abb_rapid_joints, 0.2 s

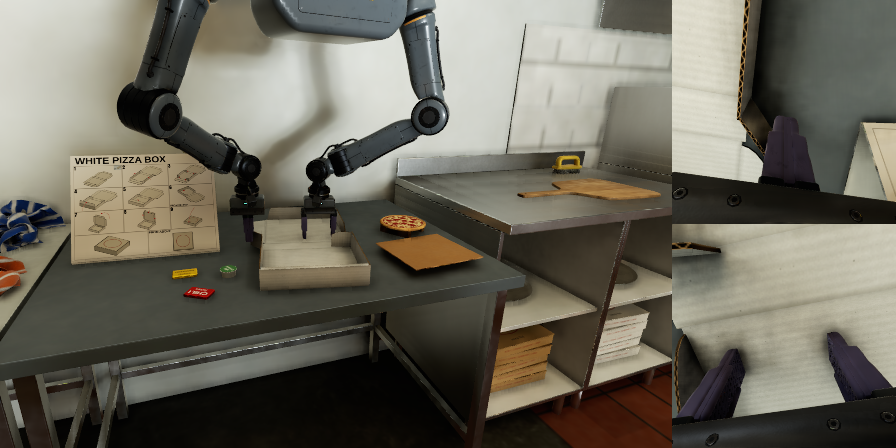R joints -15 15 -41 88 -4 -67 68, 210 -98 15, 0 0 -100, 37 93 0, 81. L joints -6 27 -48 94 -34 -65 61, 215 131 41, 0 0 -100, 38 93 0, 0. Torso joints 681. Base. Camera -891 493 461, 82 -49 -31, -50 -86 2
T_ROB_R: MoveAbsJ [-14.8,15.2,-40.5,87.6,-4.0,-66.5,68.3], vmax, fine, tool0;
T_ROB_R: g_MoveTo 80.6;
T_ROB_L: MoveAbsJ [-6.0,27.4,-47.5,93.5,-33.8,-64.8,61.0], vmax, fine, tool0;
T_ROB_L: g_MoveTo 0.0;
Set_torso [680.7];
Set_base [0.0,0.0,0.0];

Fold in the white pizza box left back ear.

T_ROB_R: MoveAbsJ [-14.7,15.0,-40.5,86.5,-4.0,-65.5,68.3], vmax, fine, tool0;
T_ROB_R: g_MoveTo 80.5;
T_ROB_L: MoveAbsJ [-3.9,23.4,-49.1,90.9,-32.6,-66.8,60.5], vmax, fine, tool0;
Set_base [-0.1,0.0,0.0];
